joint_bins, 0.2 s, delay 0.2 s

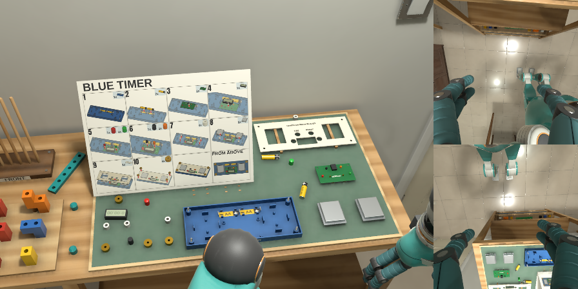R joints 150 43 -73 97 125 -99 2, 371 30 236, 0 0 -100, 0 100 0, 107, tips 0 -63 146, 12 61 147, -12 61 147. L joints 64 135 -5 114 -40 101 -58, 318 350 252, 0 0 -100, 0 -100 0, 108, tips 0 63 146, 12 -62 147, -12 -62 147. Torso joints 353. Base. Camera 60 410 985, 66 -10 -74, -13 -99 1

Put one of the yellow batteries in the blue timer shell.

128 128 128 128 128 128 128 164 128 131 128 128 123 128 128 123 128 128 128 128 128 128 128 128 166 128 125 128 128 133 128 128 133 128 128 128 128 128
